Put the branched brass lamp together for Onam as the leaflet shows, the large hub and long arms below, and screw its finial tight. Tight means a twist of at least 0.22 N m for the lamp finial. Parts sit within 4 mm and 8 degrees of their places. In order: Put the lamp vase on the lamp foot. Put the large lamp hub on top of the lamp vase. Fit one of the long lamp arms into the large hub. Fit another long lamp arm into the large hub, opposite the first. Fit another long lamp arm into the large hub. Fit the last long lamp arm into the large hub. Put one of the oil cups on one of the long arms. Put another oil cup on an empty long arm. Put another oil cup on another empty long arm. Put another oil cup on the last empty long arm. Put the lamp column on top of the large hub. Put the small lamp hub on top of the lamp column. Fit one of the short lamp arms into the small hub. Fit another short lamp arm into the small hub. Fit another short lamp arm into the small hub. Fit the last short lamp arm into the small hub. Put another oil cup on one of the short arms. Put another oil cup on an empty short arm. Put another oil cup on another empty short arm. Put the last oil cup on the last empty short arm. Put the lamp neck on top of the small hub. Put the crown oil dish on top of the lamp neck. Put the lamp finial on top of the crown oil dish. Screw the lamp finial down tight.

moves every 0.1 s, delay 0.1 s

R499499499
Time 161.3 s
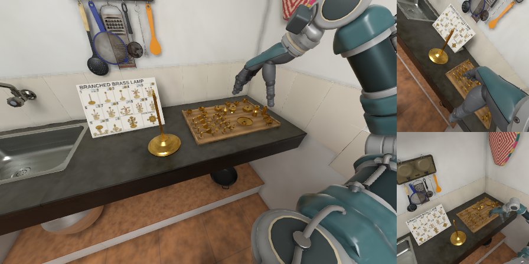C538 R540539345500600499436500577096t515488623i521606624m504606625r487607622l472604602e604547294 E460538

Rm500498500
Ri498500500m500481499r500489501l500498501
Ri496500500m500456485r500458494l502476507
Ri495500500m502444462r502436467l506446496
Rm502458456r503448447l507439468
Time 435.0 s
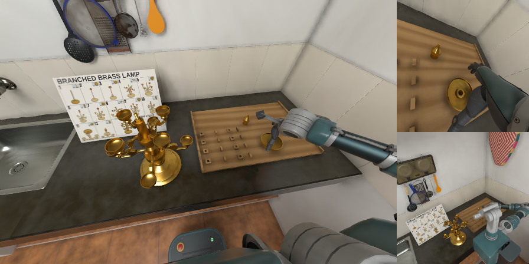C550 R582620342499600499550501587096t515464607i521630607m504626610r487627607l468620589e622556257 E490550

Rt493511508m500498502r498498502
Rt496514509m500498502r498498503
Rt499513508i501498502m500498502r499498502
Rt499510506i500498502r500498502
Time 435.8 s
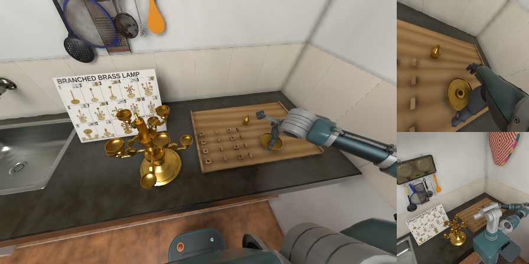C550 R582620342499600499550501587096t507486621i524625612m504624614r485624611l470624585e622556257 E490550

Rt498503501m500498502r501498502
Rt495502500m500498502r501498502
Ri500501500m500498502r500498502
Rt495501500i500501500m500498502r500498502
Rt496501499i500502499m500497503r500497503
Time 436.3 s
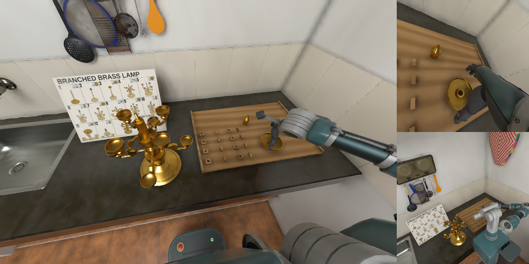C550 R582620342499600499550501587096t501490622i524624613m504621617r486621614l470624585e622556257 E490550

R499502499i500502499m500497503r500497503
R499506500i500502499m500497503
R499510500t499501500i500502499m500497503r500501501
R499511499t500502501i500502499m500499502r500502500
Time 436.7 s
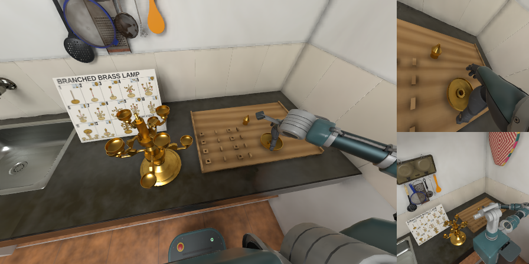C550 R582622342499600499550501587096t498491621i524627612m504618621r486618617l470624585e622556257 E490550

R498512499m500500501r500502499
R499512499t500500501i500502499m500502500
R499510499t500499500i500502499m500502500
R499508499i500502499m500502500
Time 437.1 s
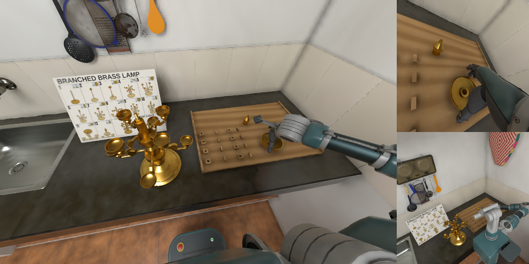C550 R582627342500600499550501587096t498492622i524629610m504618622r486620616l470624585e621555259 E490550

Ri500502499m500502500
Rt500499500i500502498m500502500
Rm500503500
Ri500501499
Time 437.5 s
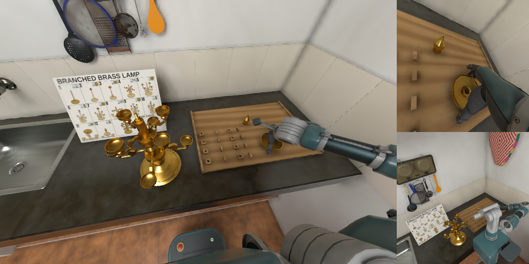C550 R582628342500600499550501587096t498491621i524632609m504621622r486620616l470624585e621555259 E490550

Rm500502500
Ri500500501
hold
hold
Ri500500499
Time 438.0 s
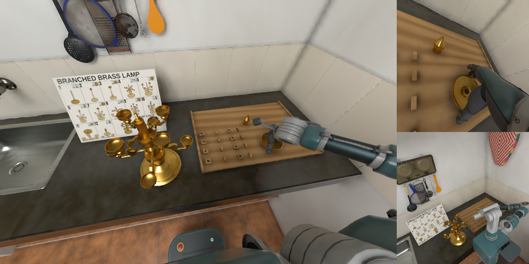C550 R582628342499600499550501587096t498491621i525633608m504624622r486620616l470624585e621555259 E490550

Ri500501499
Ri500501499
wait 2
Rt501504501m500490504r501491504
Rt503515503r500491504
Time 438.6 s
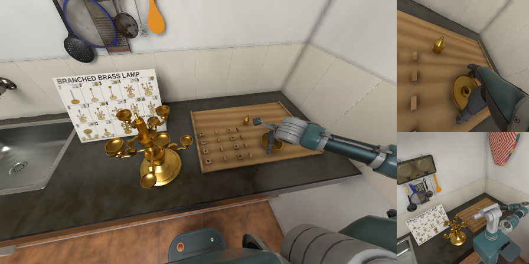C550 R582628342500600499550501587096t498491621i525633608m504623622r486620616l470624585e621555259 E490550

Rt503521504m499490503r500491504
Rt503519504m499490503r500491503
Rt504512502m500490502r500491503
Rt502512502m500490502
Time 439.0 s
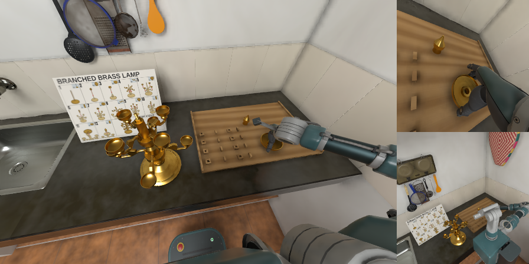C550 R582628342500600499550501587096t501504625i525633608m503613626r486612620l470624585e621555259 E490550

Rt497513501
Rt495514501
R499500499t497515501
Rt499516502m500492502
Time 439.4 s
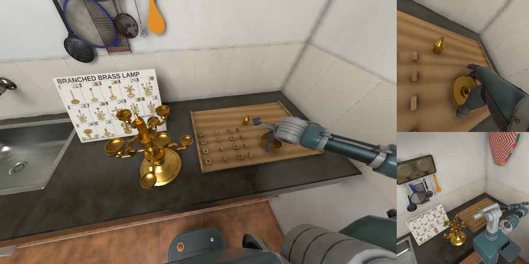C550 R582628342499600499550501587096t500502624i525633608m503611626r485611620l470624585e621555260 E490550

Rt501516502
hold
hold
R500493499
R498483499
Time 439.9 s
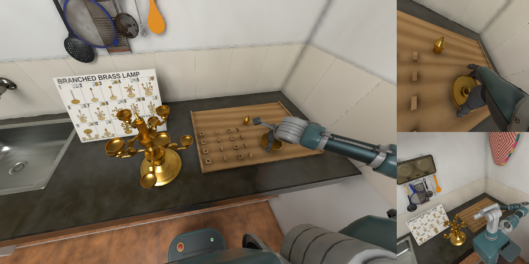C550 R582628342499600499550501587096t501502625i525633608m503612626r485611620l470624585e622555259 E490550

R489466501501499500500
R478453502
R463447505501497499500
R452450508500497499500
